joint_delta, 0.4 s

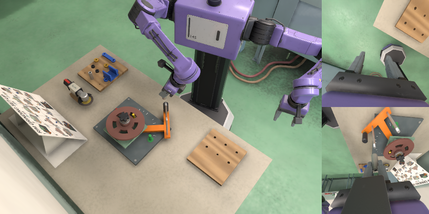R joints 121 1 66 72 65 134 101, 505 -43 1070, -2 -47 -88, 100 -3 -1, 18. L joints 117 93 77 113 -39 -130 -112, 401 452 1021, 0 0 -100, 1 -100 0, 59. Torso joints 736. Base. Camera 1121 276 1965, -50 -28 -82, -43 90 -4

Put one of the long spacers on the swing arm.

R489443498430502509482482 L500500500500500500499500 B500500500
